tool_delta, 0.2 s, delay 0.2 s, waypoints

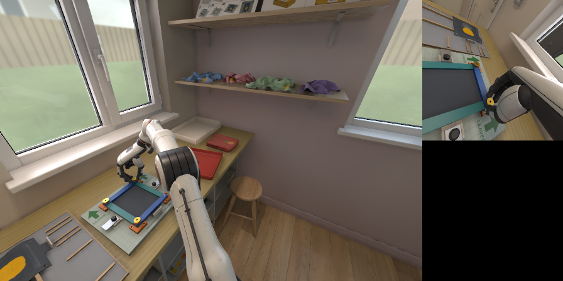R -401 585 646, 0 100 1, -96 0 -29, 16, tips 21 48 176, 34 87 178, 8 84 177, -14 60 80, -31 59 72. Base. Camera 1452, 0 49 87, 100 0 0

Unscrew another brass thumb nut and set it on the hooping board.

R502500497500502498486t501514496i499493498m500494498r500500500l501499501 B500500500
